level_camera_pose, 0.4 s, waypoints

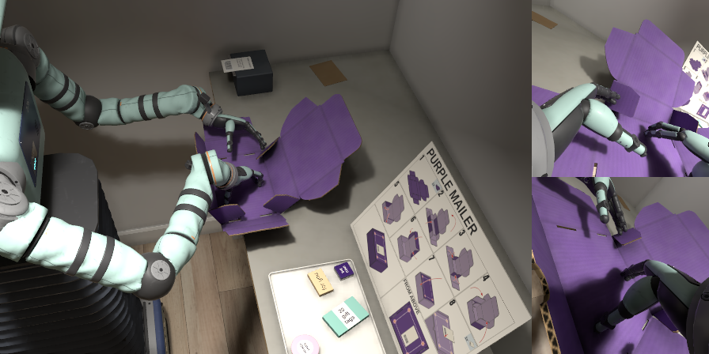R -61 1094 908, 3 100 2, 76 -3 65, 81, tips 13 -11 103, 18 89 104, 4 90 105. L -52 1053 1031, 36 28 -89, -87 -25 -43, 81, tips 13 10 103, 18 -90 104, 3 -89 106. Base. Camera 1956, 0 75 66, 100 0 0
R485773477503600502576497565081t500500500i500500500m500500500 L487763508536528411413475457081t500500500i500500500m500500500 B500500500

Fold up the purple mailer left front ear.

R484775477501600501576499565073t501502501i500501500m500496502 L474763528537529412414476455080i501500500m500499499
